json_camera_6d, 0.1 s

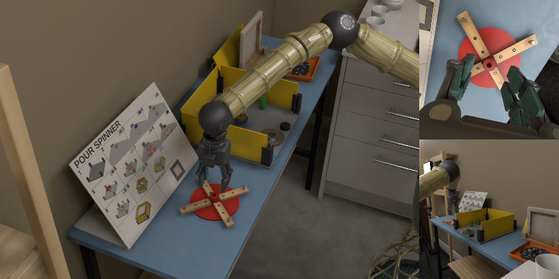R 14 118 1557, 1 76 65, 93 23 -28, 56. Base. Camera 1173, -1 -77 -64
{"arm": {"position": [0.014, 0.118, 1.557], "rotation": [0.359, -0.605, 0.711, 0.934, 0.227, -0.277], "gripper": 0.056}, "base": [0.000, 0.000, 0.000]}

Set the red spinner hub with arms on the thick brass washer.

{"arm": {"position": [0.014, 0.121, 1.558], "rotation": [0.359, -0.605, 0.710, 0.933, 0.227, -0.277], "gripper": 0.056}, "base": [0.000, 0.000, 0.000]}
